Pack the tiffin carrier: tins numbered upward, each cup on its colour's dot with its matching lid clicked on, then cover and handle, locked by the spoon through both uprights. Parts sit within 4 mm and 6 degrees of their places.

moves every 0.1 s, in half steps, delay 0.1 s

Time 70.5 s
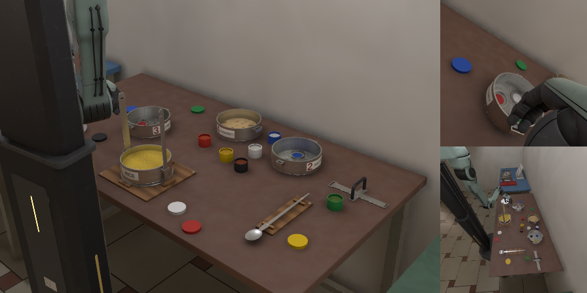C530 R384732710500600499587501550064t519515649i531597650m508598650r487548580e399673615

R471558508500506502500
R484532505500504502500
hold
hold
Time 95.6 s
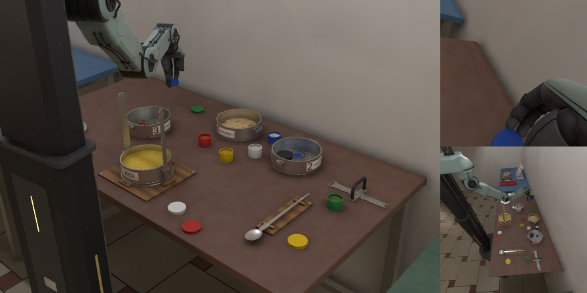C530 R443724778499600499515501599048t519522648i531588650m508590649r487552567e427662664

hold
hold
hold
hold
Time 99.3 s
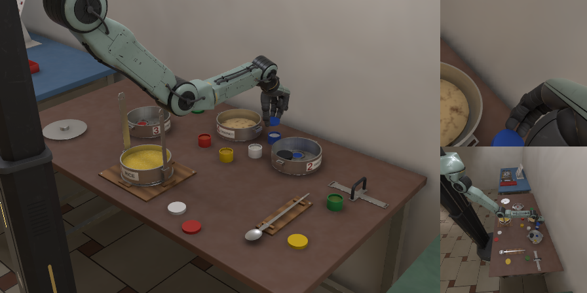C530 R537732699499600499551501586048t519521649i531588650m508589649r487552567e460671616

hold
hold
hold
R498522502500502498500
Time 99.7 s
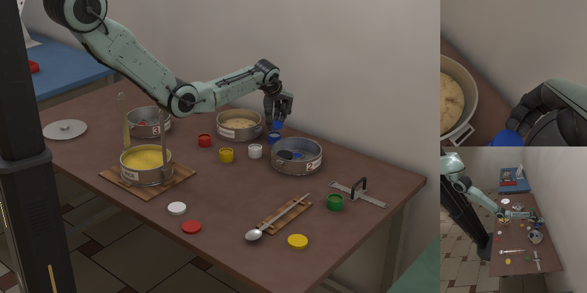C530 R538733697499600499552501585048t519521649i531588650m508589649r487552567e460671616

R496542502
R496544500
R500534502
R500530500
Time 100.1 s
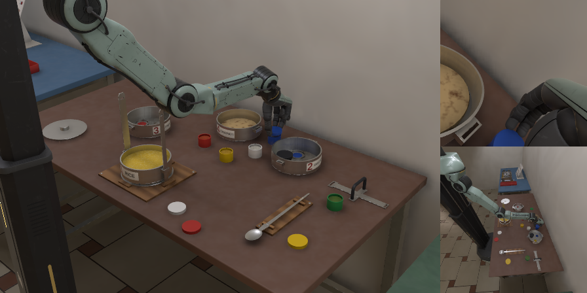C530 R538741698500600499553501585048t519521649i531588650m508589649r487552567e460670617

R500524500
R500514498
R498514498
hold
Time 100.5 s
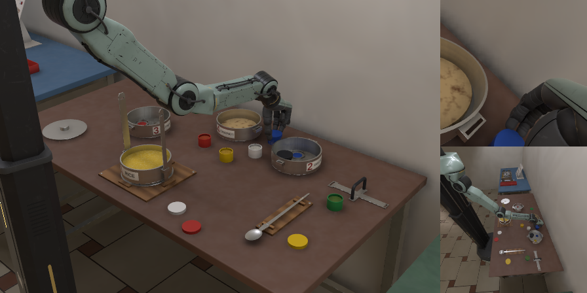C530 R538743698500600500553500585048t519521648i531588649m508589649r487552567e461670617

hold
R498516498
R498518498
hold
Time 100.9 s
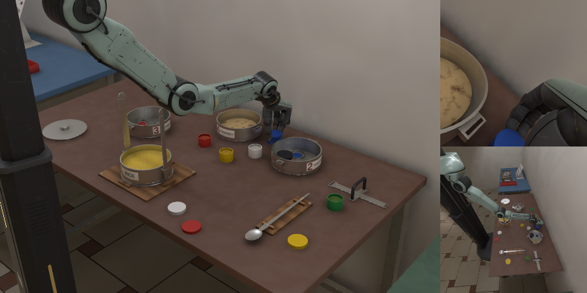C530 R538744698500600500553500585049t519520648i531588649m508589649r487552567e461670617

hold
Rt501519497i499492499m500492498r500499502
Rt503532493i499486498m499487497
Rt503539489i498482496m499483495
R498518498r500500499
R498524498
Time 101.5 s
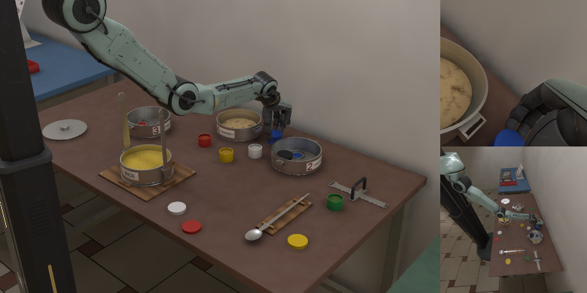C530 R538744698500600500553500585046t519522648i531587650m508588649r487551569e461670617

R500530498
Rt504538489
R498528498
hold
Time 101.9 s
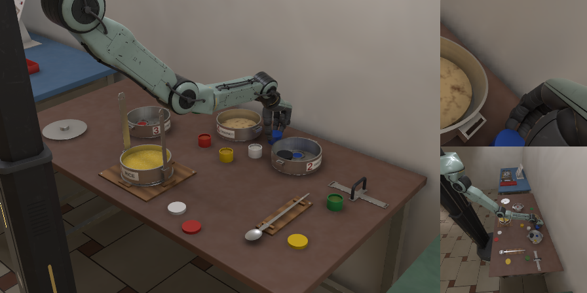C530 R538744698500600500553500585047t519522648i531586649m508588649r487551568e461669618

hold
R498512496t503532492i499486497m500487497
R498498496t503525495i499490498m500490498
R498484498t502520497i499492499m500492498
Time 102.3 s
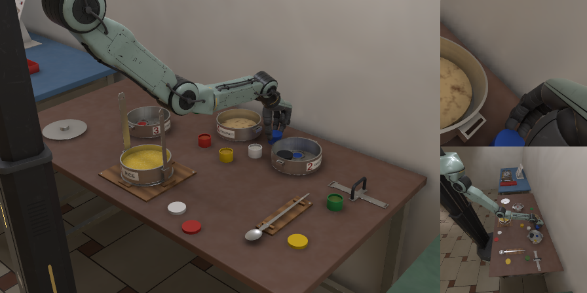C530 R538743698500600499553501585046t519522648i531587650m508589649r487551568e460670617

R498472498t502516498i499493499m500493498
R498476498t501514498i499494499m500494498
R498492498t501512498
Rt501511498i499495499m500494499
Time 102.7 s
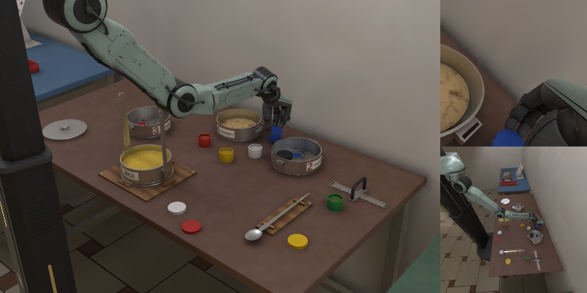C530 R538739698500600499553501585047t519522649i531587650m508589649r487551568e460671616

Rm500495499
Rt501510499
Ri499495499
hold
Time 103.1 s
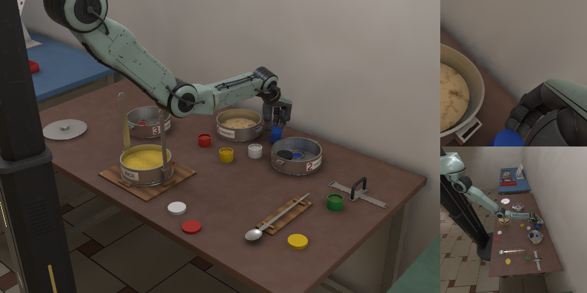C530 R538740698500600499553501585048t519521649i531588650m508589650r487551568e460671616

Rt501510499
R500500500i499496500m500496499
hold
Rt501509499
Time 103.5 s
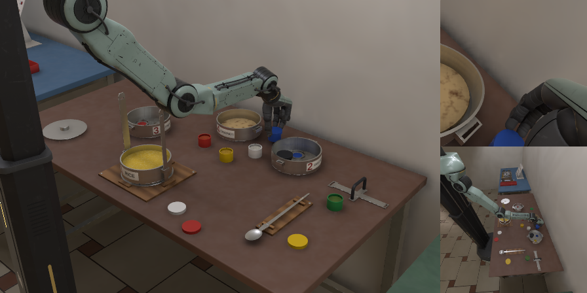C530 R538740698500600499553501585048t519521649i530588650m508589650r487551568e460671616

hold
R502496498500502500500t500509499
R510488495500514500500
R519480487500528500500
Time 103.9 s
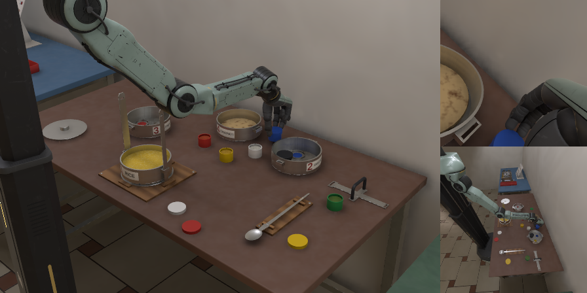C530 R539738697500600499557501582048t519521649i530588650m508589650r487551568e459671616

R529466482500542500500
R537456478500556500500
R542452477500562500500
R542454475498562500500
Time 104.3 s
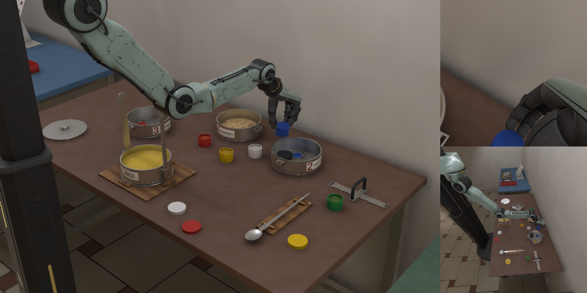C530 R547729692499600500587501549048t519521649i530588650m508589650r487551568e458672617

R536464470498564498500
R526480464498566498500
R517494457498566500500
R511502453498566500500
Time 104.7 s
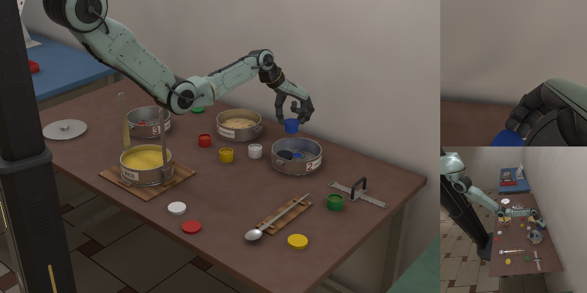C530 R553725683499600501600501501048t519521649i530588650m508589650r487551568e459669620

R509510448498564500500
R509512448498558500500
R509510454498546500500
R508506466498532500500
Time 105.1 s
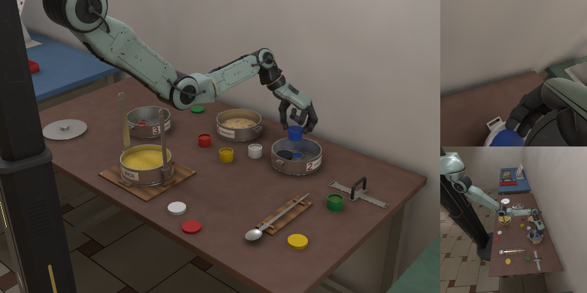C530 R555728673499600501594501465048t519521649i530588650m508589650r487551568e461667622

R503504482498516500500
hold
hold
hold
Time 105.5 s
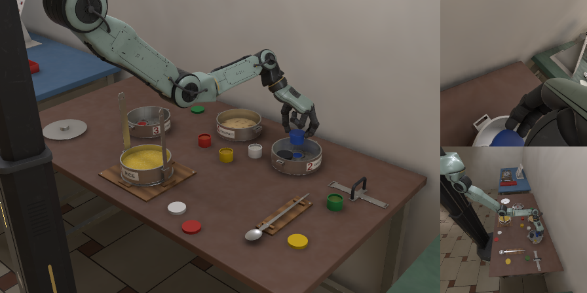C530 R555728671499600501591501458048t519521649i530588650m508589650r487551568e462666622

hold
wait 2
R502500502
hold
hold
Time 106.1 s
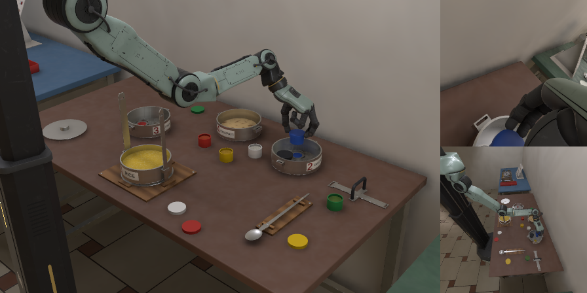C530 R555728671499600500591501458048t519521649i530588650m508589650r487551568e462666623

hold
R500520500504500498500
R502540500508500497500
R504550498508500499500
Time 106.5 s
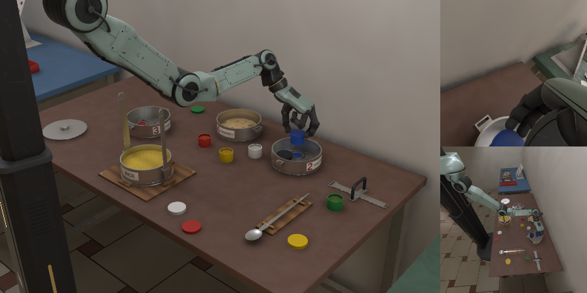C530 R556733672500600503591501458048t519521649i530588650m508589650r487551568e462667622

R502548500
R500538500
R500524500
hold
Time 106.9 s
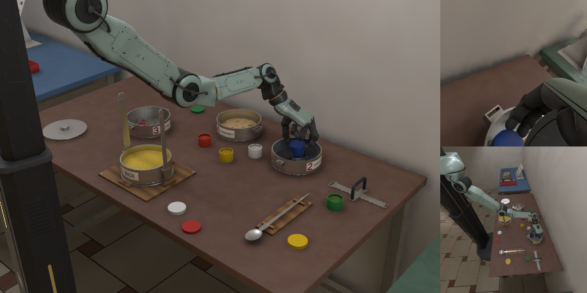C530 R556741672500600505591502458048t519521649i530588650m508589650r487551568e463665622

hold
hold
R500500500
Rt500507499i500497499m500496499
R500500500t500502500i500499500m500499500
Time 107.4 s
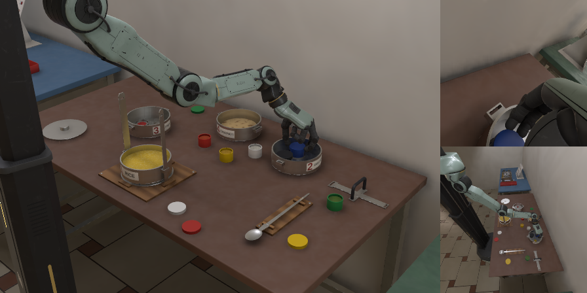C530 R556741672500600505591502458049t519521649i531588650m508589650r487551568e463666622

Rt500499500i500501500m500501500
hold
Rt500499500i500501500m500501500
Ri500501500m500501500
Rt500497500i500503500m500503500
Rt500497500i500504500m500504500
Ri500504500m500502500r500499502
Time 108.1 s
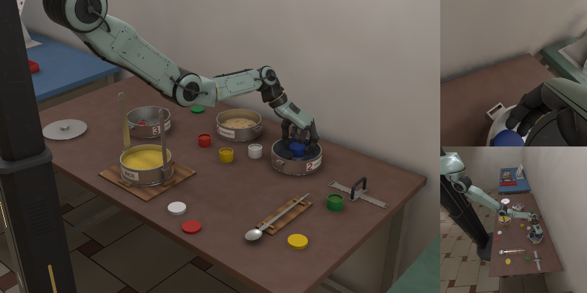C530 R556741672500600505591502458056t519517649i531592650m508593650r487551568e463665622

Rt501500500i500503500r500498506
R500498500t501501500r500497508
R500484500r500499507
R500468500t500501500r500500505
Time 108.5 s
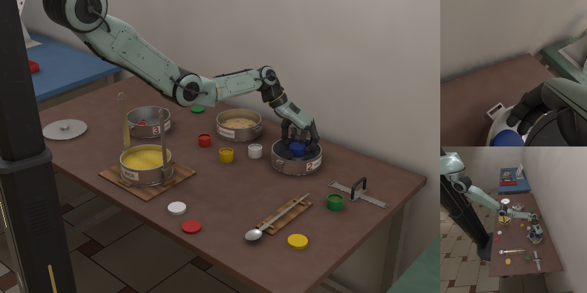C530 R556740672500600505591502458058t519517649i531595650m508594650r487548576e462666622

R500454500r500500503
R498446500r500500502
R498452500
R500466500r500500501
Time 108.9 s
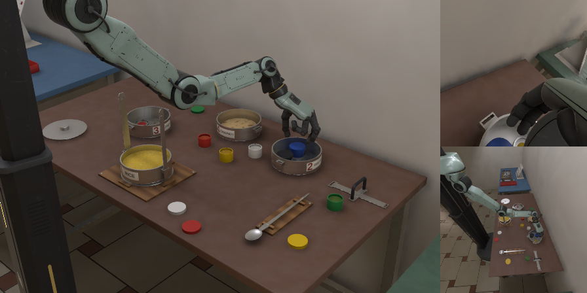C530 R556730672501600505591502458058t519518649i531595650m508594650r487549579e461668621

R502482500i500499500
hold
hold
hold
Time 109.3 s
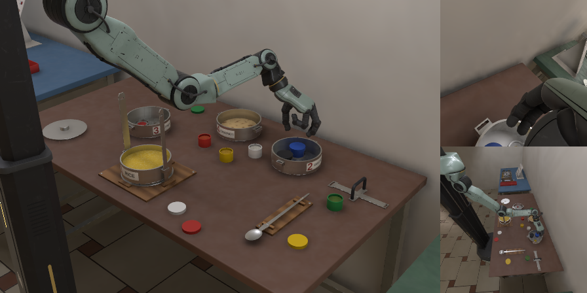C530 R556727672500600505591502458057t519518649i531594650m508594650r487548580e461667621

R497500480t500497500i500504500m500504500
R493504455498498500500
R491510423
R488512401498496500500
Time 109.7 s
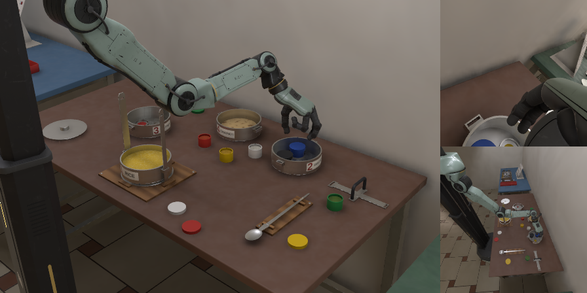C530 R555728659500600504591501459063t519515649i531598650m508598650r487548580e458673614

R485514385498496502500
R484514379496496502500
R486514377496496502500
R486516377496496502500
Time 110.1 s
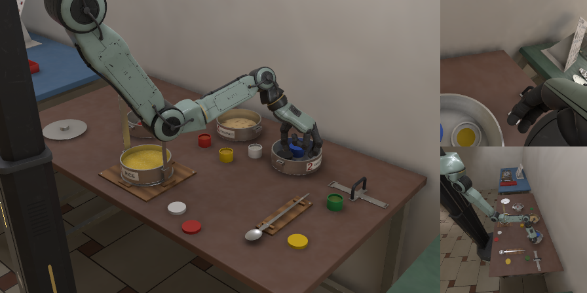C530 R551731632499600502593501463064t519515649i531598650m508598650r487548580e448684599

R484516377
R484514377498496500500
R484514377498496500500
R484514377498496500500
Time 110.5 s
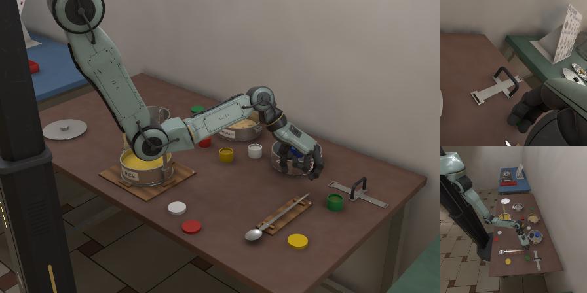C530 R547734605499600501594501466064t519515649i531598650m508598650r487548580e438690586

R486514377498496500500
R486514377498496500500
R484514377
R484514379498498500500
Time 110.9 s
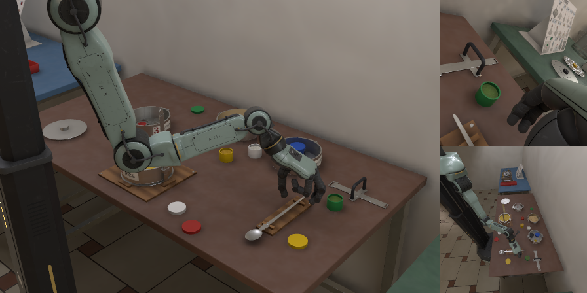C530 R545737581499600501595501468064t519515649i531598650m508598650r487548580e430692577

R485514387498496500500
R488512397
R491508423498498500500
R493506451
